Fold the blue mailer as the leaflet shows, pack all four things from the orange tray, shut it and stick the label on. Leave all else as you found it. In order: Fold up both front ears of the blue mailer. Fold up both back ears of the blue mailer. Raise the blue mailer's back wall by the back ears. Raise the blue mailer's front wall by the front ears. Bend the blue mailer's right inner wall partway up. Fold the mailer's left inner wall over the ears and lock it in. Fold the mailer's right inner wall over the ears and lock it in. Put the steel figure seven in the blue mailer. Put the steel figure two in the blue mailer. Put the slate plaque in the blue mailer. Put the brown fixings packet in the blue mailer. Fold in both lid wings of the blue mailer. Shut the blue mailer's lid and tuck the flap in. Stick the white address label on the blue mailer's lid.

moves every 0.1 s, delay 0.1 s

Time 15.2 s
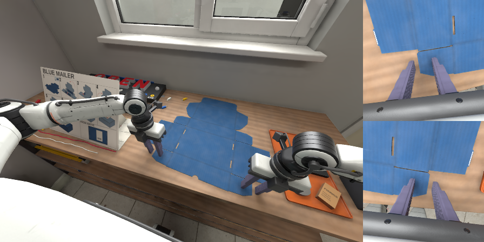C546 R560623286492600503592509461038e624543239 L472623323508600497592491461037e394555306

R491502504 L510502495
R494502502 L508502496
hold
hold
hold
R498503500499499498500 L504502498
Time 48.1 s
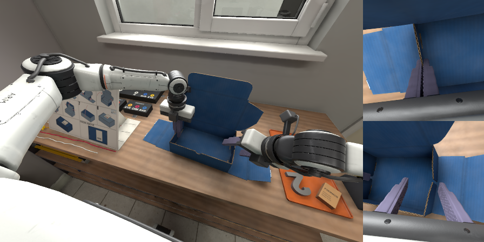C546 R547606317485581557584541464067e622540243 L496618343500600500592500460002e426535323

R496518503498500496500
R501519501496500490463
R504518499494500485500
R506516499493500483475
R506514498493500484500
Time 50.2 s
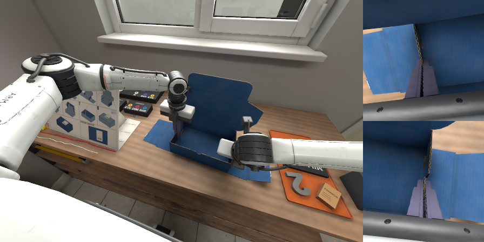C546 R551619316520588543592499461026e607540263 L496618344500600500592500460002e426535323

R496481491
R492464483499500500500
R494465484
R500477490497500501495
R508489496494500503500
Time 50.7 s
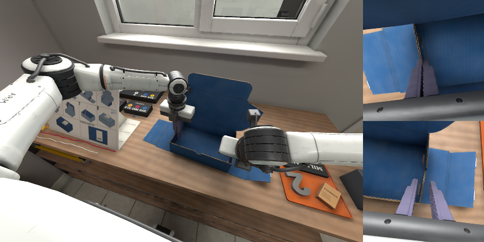C546 R549605309519589542592499461026e608532262 L496618344500600500592500460002e426535323

R516496500491500506486
R527500503487500509500
R535503504484500511495
R537504504483500512500
R538504503483499512495
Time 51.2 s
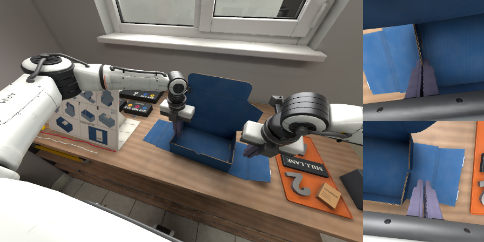C546 R564604310503598518592505461004e619533248 L496618344500600500592500460002e426535323

R542505498487499510500
R545508492491499508500
R542510488496500505500
R535512488
R522517492501500500500
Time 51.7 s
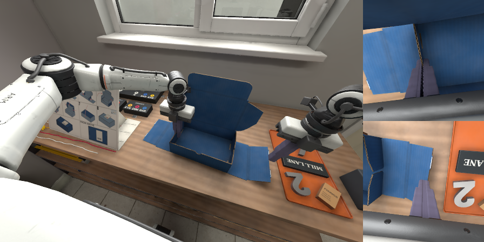C546 R586608305489599505591512460000e626537235 L496618344500600500592500460002e426535323

R510521496e503503493
R503515499e500502499
Re500502500
hold
hold
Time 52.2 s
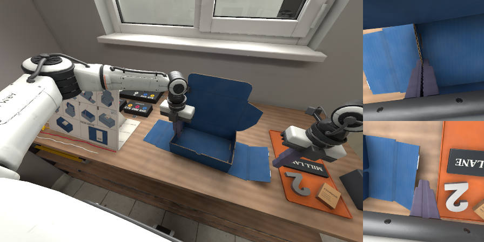C545 R588614304489599505591512460000e627538233 L496618344500600500592500460002e426535323

R499509502 L499507499
R498517503 L499505499
R496517502500500501500 L500503499
R494510503501500503512 L500502499
R491500504503500507500 L500501499
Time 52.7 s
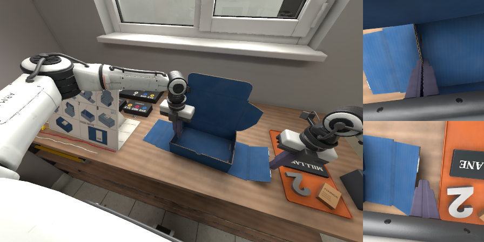C546 R587620304487599506591514460000e626541233 L496618343500600500592500460002e425535322

R487490505505500510519
R485480504509501510500 L500500499
R481475504512502508500
R482473505511502505500
R483476506508502503500
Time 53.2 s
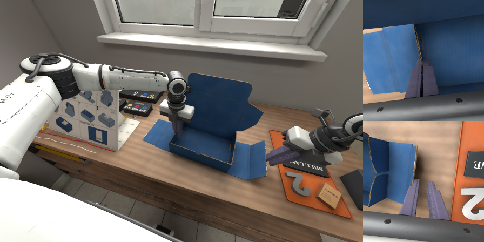C546 R579609307473594522587533463019e629540225 L495618343500600500592500460002e425535322

R489486504 L500500501
R496495501
hold
hold
R497512499504501506500
R495523498507502511500e505511476
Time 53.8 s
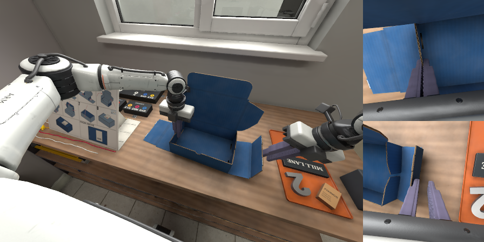C546 R576606308472592526585537463019e629541222 L496618343501600499592499460002e425535322

R495527498506502509500e503509483
R493522500504501504500
R489505502504502500500
R486488503505503497500
R481479505506503495500 L501501499
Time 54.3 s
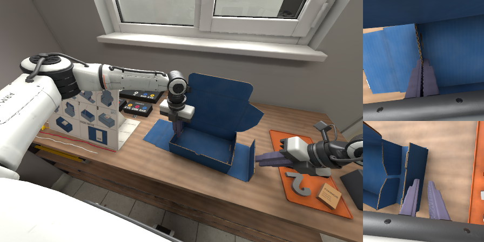C546 R572614308465586537580548464019e630543218 L495618343500600500591500460002e425535322

R476479507506504495500 L501502500
R473483509507504496500 L501504500
R472487510508504498506 L500506500
R472492510508504500500 L500508500
R475497509508504501500 L500509500
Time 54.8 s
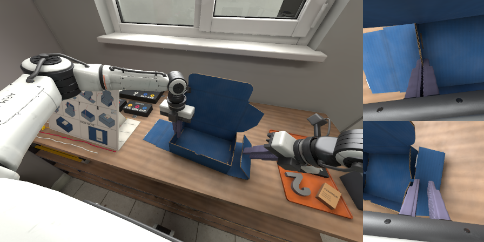C546 R561606312474583549581546464019e629542224 L496618343500600500591500460002e425535322

R484499506505502501500 L500510500
hold
hold
R500501501500500501500
hold
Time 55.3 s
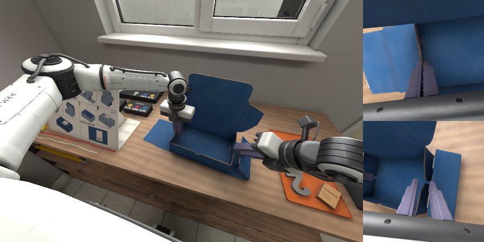C545 R554604315475579556579550465025e628545229 L496618344500600500591500460002e426535323

hold
R500499504490498495503
R499497506481497490505
R497495507480496489500
R497497505482496491500
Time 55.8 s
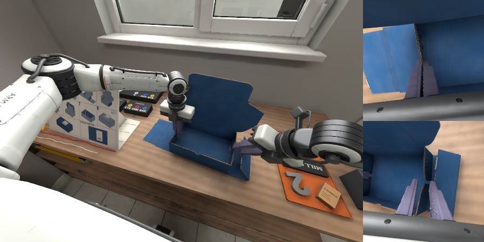C546 R553603316481589541584536460030e622539242 L496618343500600500591500460002e426535323

R499500504485497492500
R499504504486498492504e478488530
R499511505484498491500
R498517506481497490500
R498530504486497493500
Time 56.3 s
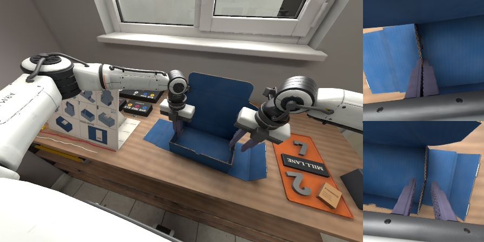C545 R553605318495599510590509457034e608534262 L496617344500600500591500460002e425535323

R499539502494499496466
R500529502498500498500
R498512502
hold
R500501501
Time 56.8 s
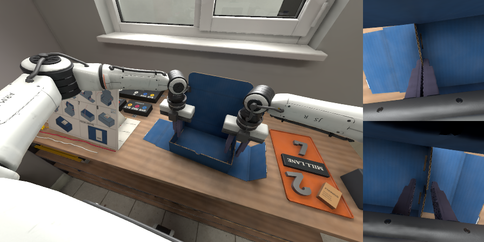C546 R551617319501600500591499459019e603539266 L496617344500600500591500460002e426535323

hold
hold
hold
R500500501500500500500
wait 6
L499505500e500498500
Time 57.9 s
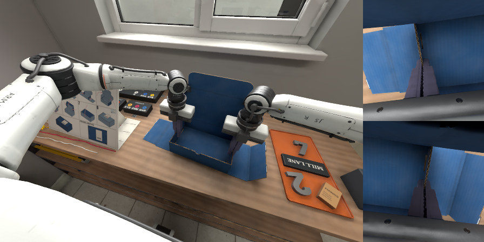C546 R551617319500600500591500459002e603539266 L496617344500600500591500460002e425535323

R501500501 L501501499
R510500499500499500500 L509500496500498500500
R520500497500498500500 L518500493500497500500
R525500497500497500500 L523500491500497500500
R525500498500497500500 L523500492500497500500
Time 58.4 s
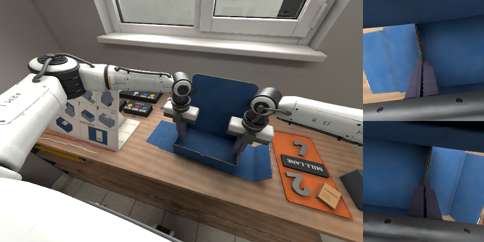C546 R559618318500600500592500462002e607539262 L502618341500600500593500463002e430535323

R524500498500497500500 L523500492500497500500
R522500498500498500500 L521500492500497500500
R514502498500499500500 L513500495
R504504499 L505501498500499500532
R500506500
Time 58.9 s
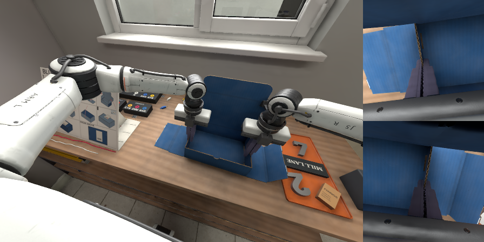C546 R568619317500600500594500465002e612539257 L510618337500600500594500466002e438536324

R500507500500500500500
R500508500
hold
L500500501
hold
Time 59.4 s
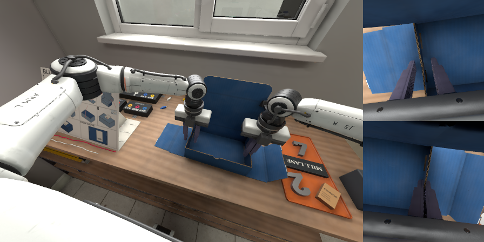C546 R568619317500600500594500465002e612539258 L510618337500600500594500466034e438536324

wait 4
L500501501
hold
L500501501
hold
hold
L500482501e497487499
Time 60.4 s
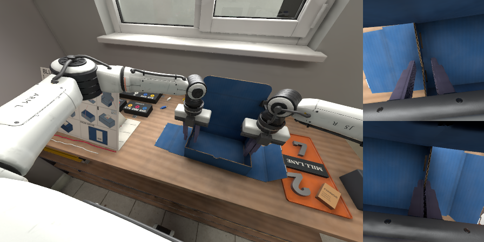C546 R568619317500600501594500465002e612539257 L510618338500600500594500467034e438536324

L498465501e496479499
L493468503500500499500
L485482506499500498500
L471494511498501497500
L461499516498501496500
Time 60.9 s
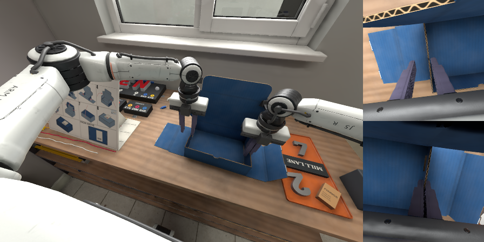C546 R568619317500600501594500465002e612539257 L503606340503600499594497466034e429530323

L455509518498501496500
L454518517498500496503e458510488
L455524516499500497500e463509487
L459524515499500498500
L475516509
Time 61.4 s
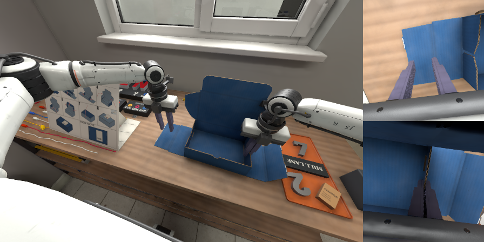C546 R568619317500600501594500465002e612539257 L479614350510599496593489466037e408535317

L492505504500500500500
L500500501
hold
L501501500500500500500
L501501500
hold
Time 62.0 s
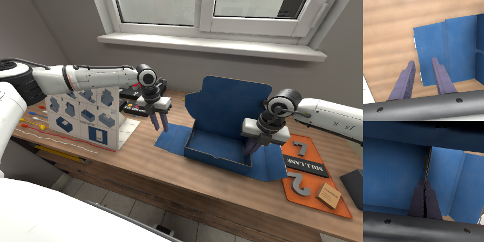C546 R568619317500600501594500465002e612539257 L477616350510599496593489465037e406536316

hold
L500512500
L500523500
L501521500500501500500
L503512500
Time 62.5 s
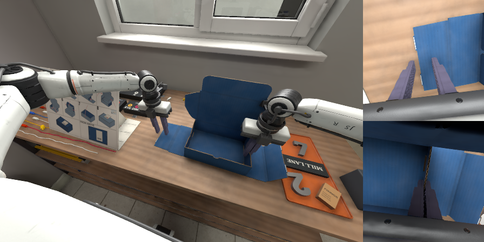C546 R568619317500600501594500465002e612539257 L477622350510599496593489465037e406538316

L505505499
L507503498
L509503497
L509501497
L507497497
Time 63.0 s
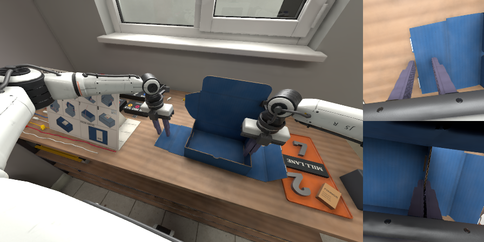C546 R568619317500600501594500465002e612539257 L479623350509600497593490465037e409539317

L505490498499500498500
L507481499498500494500
L509476498496500489500
L514475495496500488500e489494495
L520477493497500490500
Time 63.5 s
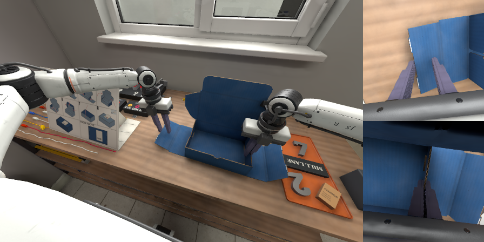C546 R568619317500600501594500465002e612539257 L481615349518598493592480466037e406538316

L525480491498501495500
L524486492500501500462
L505494498502501506500
L481502507503500509500
L463515514503500508500
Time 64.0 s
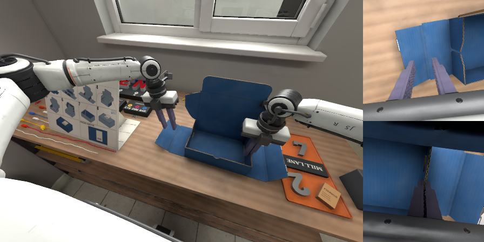C546 R568619317500600501594500466002e612539257 L484608347515599494592484465037e408534317

L458526516502500506500e486505493
L473521510
L491507504
hold
hold
